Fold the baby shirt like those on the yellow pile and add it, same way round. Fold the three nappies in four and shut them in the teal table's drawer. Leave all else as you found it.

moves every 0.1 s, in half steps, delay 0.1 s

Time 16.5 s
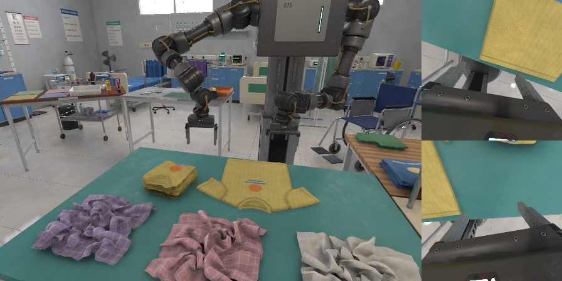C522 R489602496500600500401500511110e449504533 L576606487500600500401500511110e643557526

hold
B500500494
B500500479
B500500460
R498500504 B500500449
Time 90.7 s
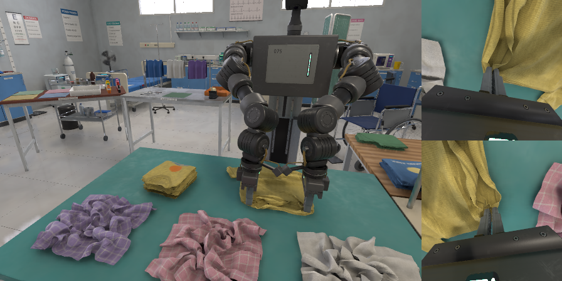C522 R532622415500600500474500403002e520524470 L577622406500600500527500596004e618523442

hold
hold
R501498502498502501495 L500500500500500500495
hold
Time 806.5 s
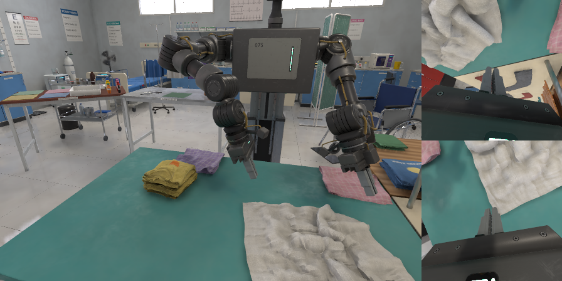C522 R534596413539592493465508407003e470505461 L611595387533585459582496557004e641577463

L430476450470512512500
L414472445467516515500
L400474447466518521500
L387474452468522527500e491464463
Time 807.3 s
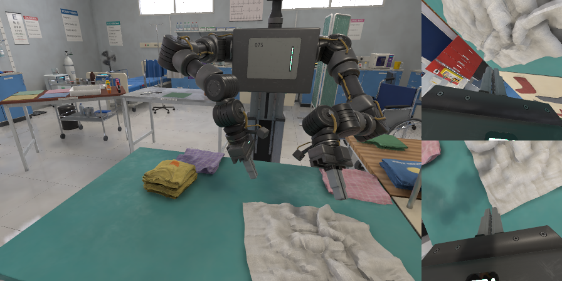C522 R534596413539592493465508407003e470505461 L577587370501567426587535533004e640564451

L440454509496534557500e564462482
L467432523501536562500e586466491
L476426543507540560500e592464495
L481426565514542556500e597460498
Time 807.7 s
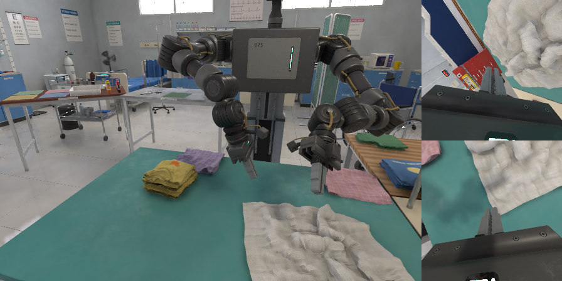C522 R534596413539592493465508407003e470505461 L563580371465559427576563514004e649557446

R498500500 L487430588523546552500e598454502
L496436608533548547500e595452507
L490472608543540530500e563444495
L474524583550524504500e508430467
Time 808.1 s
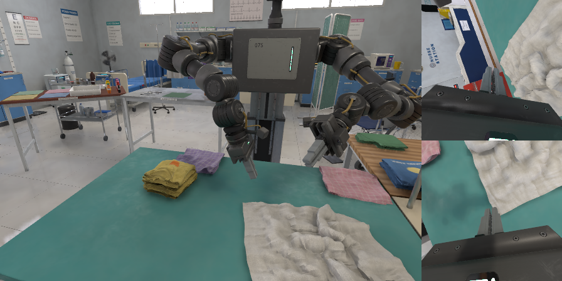C522 R534596413539592493465508407003e470505461 L560567386429548448553584506004e666549446

L467566550552508479500e459416444
L480584526551498464500e439406439
L504588526549492459500e439408447
L531588533545486456500e446412458
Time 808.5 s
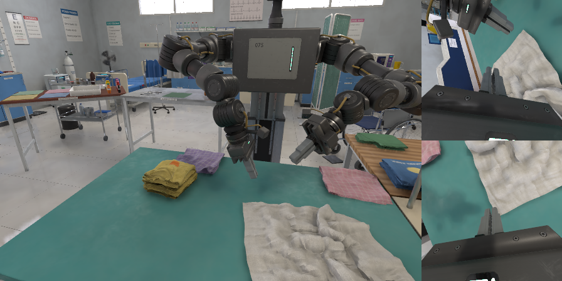C522 R534596413539592493465508407003e470505461 L556576397429565473559576528004e663535438

L556584535540482453500e448418466
L576574524535478450500e452420473
L591560508528472449500e455422478
L598542496523468451500e456422482
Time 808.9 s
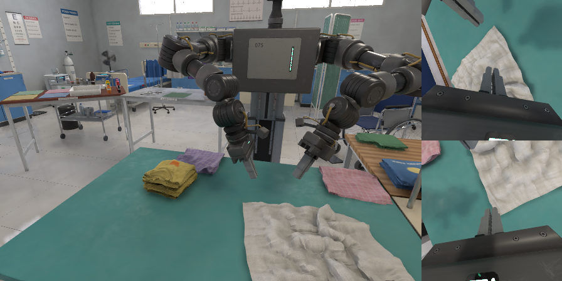C522 R534596413539592493465508407003e470505461 L565591403453587487572546551004e654520432

L606526486515464453500e459428486
L610510478511462454500e461432491
Re501496498 L607498475506464457500e466438494
L600488473501464463500e470442497
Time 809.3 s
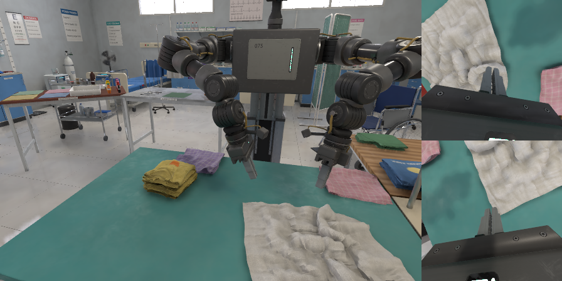C522 R534596413539592493465508407003e469506461 L584598401484598491568517571004e647506429

L594484472498466468500e477450500
L580476474497470472500e482458501
L569476479496476476500e480464501
L556478484496480483500e486470501
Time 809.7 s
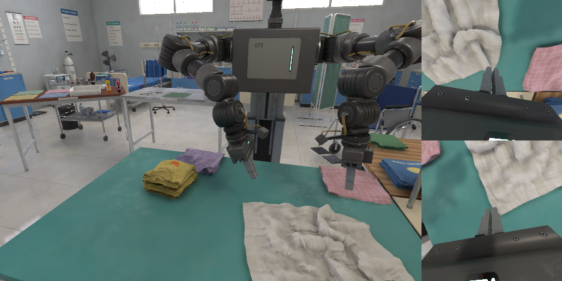C522 R534596413539592493465508407003e470505461 L602595396508599490553504585004e642496429

L538484488497486486500e492480502
L523488492498490492500e496490501
L512496497e492494500
Le498494500
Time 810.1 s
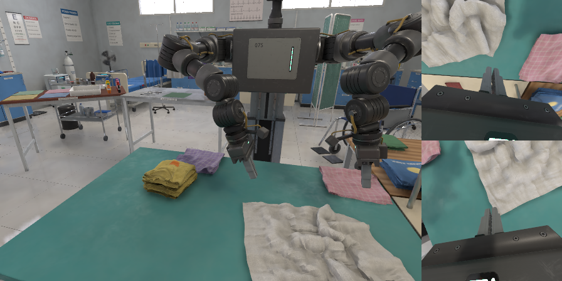C522 R534596413539592493465508407003e470505461 L610591393518598490544501590004e641492429

hold
hold
hold
hold
R500508500e500512500 L500508500e500510500
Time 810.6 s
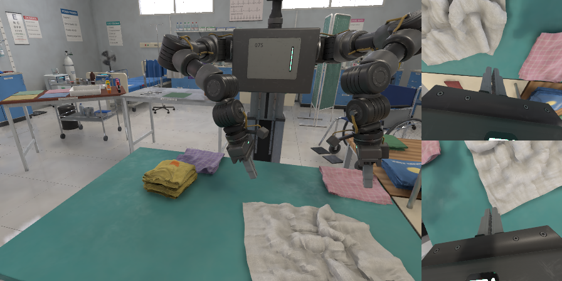C522 R534596413539592493465508407003e470505461 L610591393518598490543501590004e640492429

R500524500e500528500 L500524500e500526500
R500544500e500546500 L500544500e500544500
R500556500e502556500 L500556500e498554500
R500560500e502558500 L500560500e498556500
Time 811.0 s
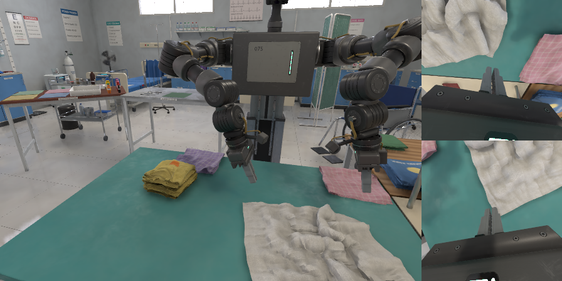C522 R534601413539592493465508407003e470509461 L610597393518598490543501590004e640496429

R500552500e500552500 L500552500e500552500
R500536500e500540500 L498536500e502540501
L498516500
hold
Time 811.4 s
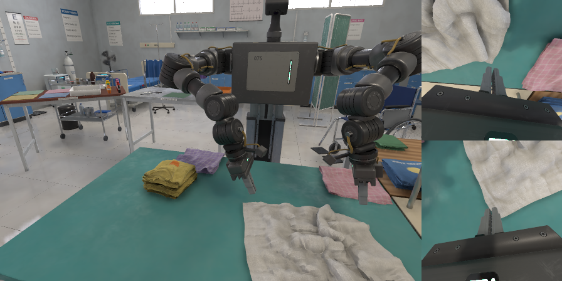C522 R534610413539592493465508407003e470519461 L610606393518598490543501590004e640506429

hold
hold
hold
R500502500500498502505
